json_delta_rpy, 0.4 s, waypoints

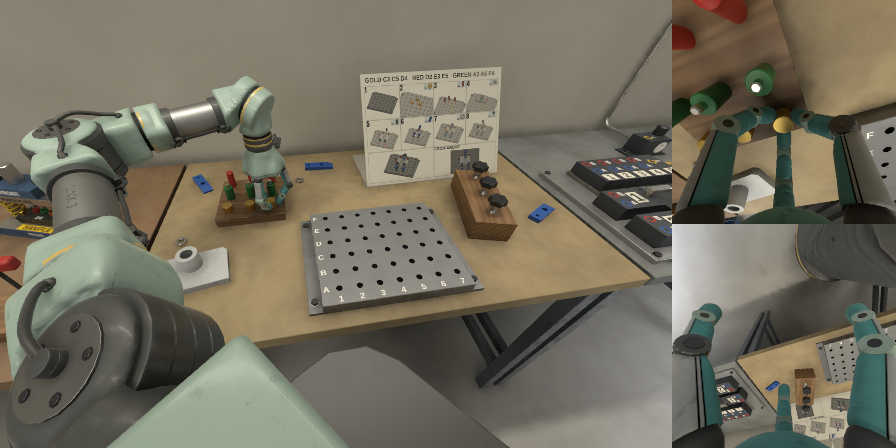R 418 -173 284, 0 0 -100, 0 100 0, 142, tips 0 -82 147, 71 41 147, -71 41 147. L 385 533 44, 0 0 -100, 87 -50 0, 19, tips 0 17 146, 16 -10 146, -14 -8 145. Base. Head 41 43. Camera 87 57 469, 55 48 -68, 66 -75 0

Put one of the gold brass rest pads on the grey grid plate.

{"right": {"position": {"x": -0.3, "y": -0.2, "z": 0.1}, "rotation": {"roll": 0.1, "pitch": -0.1, "yaw": 0.0}}, "left": {"position": {"x": 5.1, "y": -16.6, "z": 50.0}, "grip": 0.03, "thumb": {"thumb_x": 0.0, "thumb_y": -8.4, "thumb_z": -3.9}, "index": {"index_x": -11.7, "index_y": 6.9, "index_z": -5.9}, "middle": {"middle_x": 8.6, "middle_y": 4.9, "middle_z": -4.7}}}
